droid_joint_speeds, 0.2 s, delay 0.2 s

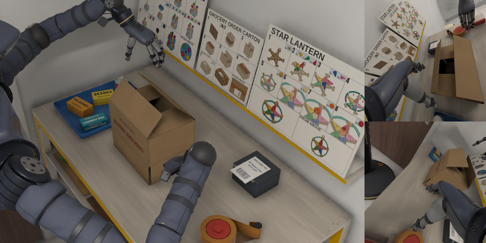R joints 49 51 -39 102 98 -90 -56, 470 -221 995, 3 -3 -100, -12 99 -3, 96, tips 15 -12 123, 21 106 124, 4 107 125, -13 107 121, -28 105 102. L joints 83 50 -57 89 95 -81 -14, 580 225 1155, 1 -2 -100, -62 79 -2, 96, tips 15 12 123, 21 -104 125, 5 -106 125, -12 -106 122, -28 -104 102. Torso joints 719. Base. Camera 28 -1054 1993, 38 69 -62, 88 -48 0

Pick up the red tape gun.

[0.16, -0.20, -0.15, -1.14, -0.06, -0.13, -0.92, 0.00, 0.000, 0.000, 0.000, 0.000, 0.000, 0.000, 0.000, 0.000, 0.000, 0.000, 0.000, 0.000, 0.000, 0.000, 0.000, 0.02, -0.01, 0.00, -0.01, 0.00, -0.02, 0.00, 0.00, 0.000, 0.000, 0.000, 0.000, 0.000, 0.000, 0.000, 0.000, 0.000, 0.000, 0.000, 0.000, 0.000, 0.000, 0.000, -0.009, 0.000, 0.000, 0.00]
